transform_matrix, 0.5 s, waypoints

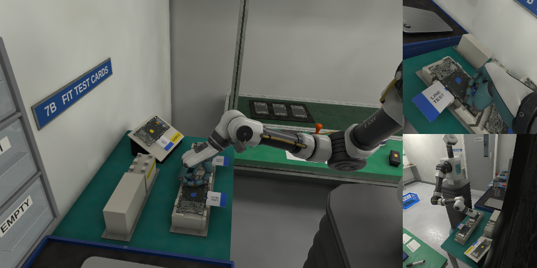R 440 -290 50, 5 18 -98, 92 37 12, 0, tips 17 35 106, 19 55 108, 7 44 70, -10 40 62, -21 40 56. Base. Camera 342 310 594, 11 -85 -51, -99 -16 4
matrix: -0.380 0.924 0.053 0.440 0.914 0.365 0.178 -0.290 0.145 0.116 -0.983 0.050; gripper: 0.000; thumb: 0.017 0.035 0.106; index: 0.019 0.055 0.108; middle: 0.007 0.044 0.070; ring: -0.010 0.040 0.062; little: -0.021 0.040 0.056
base: 0.000 0.000 0.000

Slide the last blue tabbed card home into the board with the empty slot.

matrix: -0.401 0.914 0.059 0.441 0.898 0.380 0.224 -0.294 0.183 0.143 -0.973 0.047; thumb: 0.017 0.037 0.105; index: 0.019 0.054 0.107; ring: -0.010 0.040 0.063
